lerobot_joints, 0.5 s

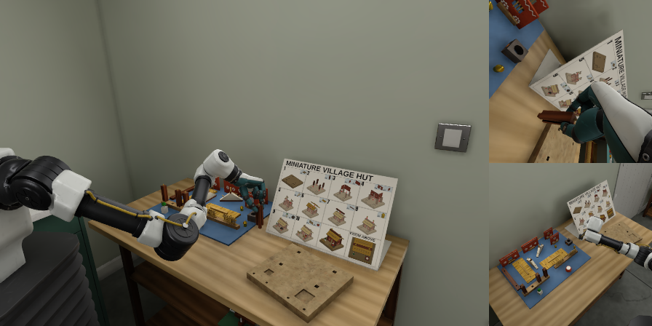R joints 17 53 92 8 -91 26, 413 -642 152, -33 -37 -87, 75 -67 0, 7, tips 15 31 125, 15 61 126, 7 45 64, -10 41 58, -21 41 52. Torso joints 323. Base. Camera -560 -724 665, 94 12 -33, 11 -99 -5
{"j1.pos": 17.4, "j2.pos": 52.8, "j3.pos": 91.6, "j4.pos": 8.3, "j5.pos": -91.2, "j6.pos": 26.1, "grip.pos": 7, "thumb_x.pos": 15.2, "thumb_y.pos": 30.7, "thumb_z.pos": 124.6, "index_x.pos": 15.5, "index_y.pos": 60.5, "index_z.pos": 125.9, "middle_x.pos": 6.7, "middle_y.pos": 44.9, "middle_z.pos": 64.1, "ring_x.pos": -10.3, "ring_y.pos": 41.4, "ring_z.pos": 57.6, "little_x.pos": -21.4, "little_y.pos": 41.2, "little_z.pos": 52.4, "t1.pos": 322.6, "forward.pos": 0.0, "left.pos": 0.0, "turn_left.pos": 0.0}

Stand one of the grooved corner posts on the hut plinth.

{"j1.pos": 17.8, "j2.pos": 52.4, "j3.pos": 91.7, "j4.pos": 7.8, "j5.pos": -91.6, "j6.pos": 25.8, "grip.pos": 0, "thumb_x.pos": 16.1, "thumb_y.pos": 38.7, "thumb_z.pos": 122.6, "index_x.pos": 16.7, "index_y.pos": 52.3, "index_z.pos": 123.6, "middle_x.pos": 6.6, "middle_y.pos": 44.3, "middle_z.pos": 64.6, "ring_x.pos": -10.5, "ring_y.pos": 41.7, "ring_z.pos": 57.3, "little_x.pos": -20.9, "little_y.pos": 41.2, "little_z.pos": 52.4, "t1.pos": 322.6, "forward.pos": -40.8, "left.pos": -77.0, "turn_left.pos": 0.0}
